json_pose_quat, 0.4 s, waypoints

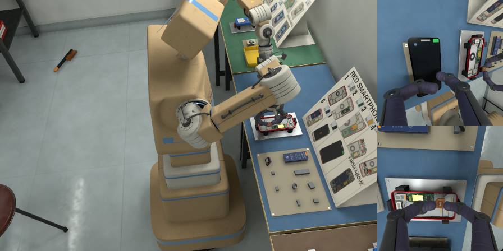R 337 -88 50, 0 -2 -100, -100 2 0, 12, tips 0 -15 130, 0 13 130. L 372 105 72, 0 -47 -88, 0 -88 47, 0, tips 0 0 146, 0 -11 109. Base. Camera 24 -1007 1201, -1 64 -77, 99 -9 -9
{"right": {"position": [0.337, -0.088, 0.050], "rotation": [0.007, 0.701, -0.713, 0.006], "gripper": 0.012, "thumb": [0.000, -0.015, 0.130], "index": [0.000, 0.013, 0.130]}, "left": {"position": [0.372, 0.105, 0.072], "rotation": [0.244, 0.970, 0.001, 0.001], "gripper": 0.000, "thumb": [0.000, 0.000, 0.146], "index": [0.000, -0.011, 0.109]}, "base": [0.000, 0.000, 0.000]}

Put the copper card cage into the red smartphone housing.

{"right": {"position": [0.338, -0.087, 0.038], "rotation": [0.000, 0.705, -0.709, -0.001], "gripper": 0.000, "thumb": [0.000, -0.010, 0.127], "index": [0.000, 0.006, 0.126]}, "left": {"position": [0.371, 0.105, 0.072], "thumb": [0.000, 0.000, 0.147], "index": [0.000, -0.012, 0.109]}}
